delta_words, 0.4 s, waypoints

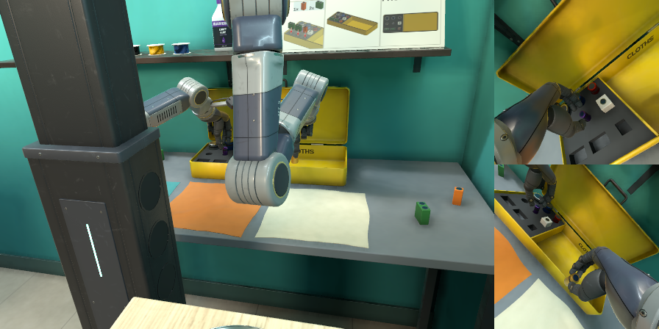R 111 366 939, -1 100 7, -4 -7 100, 13, tips 15 31 124, 24 59 126, 6 59 125, -10 43 56, -22 42 51. L -101 387 1103, 4 99 10, -33 11 -94, 24, tips 15 -27 125, 24 -67 126, 7 -66 125, -10 -40 66, -22 -39 59. Base. Camera 480, -2 39 92, 100 6 0

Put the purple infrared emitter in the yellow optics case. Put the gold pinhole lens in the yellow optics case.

R left 43 down 2 away 58 cw 3 close 13t502516495i498491497m500494497r500500500l500500500 L left 43 up 12 away 19 tipnear 1 cw 4 open 3t500501500i500498500m500498500r500500500l500500500 B500500500
